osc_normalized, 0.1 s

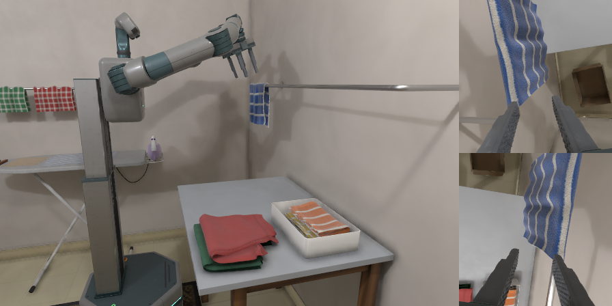R 697 -49 1447, 37 1 -93, 93 1 37, 51. L 696 150 1447, 37 1 -93, -93 -1 -37, 51. Base. Camera 232 -1537 1392, 22 95 -24, 97 -23 0

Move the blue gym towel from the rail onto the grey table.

[0.082, 0.006, -0.007, -0.001, 0.038, 0.001, 0.21, 0.082, 0.005, -0.009, -0.002, 0.039, -0.001, 0.21, 0.000, 0.000, 0.000]
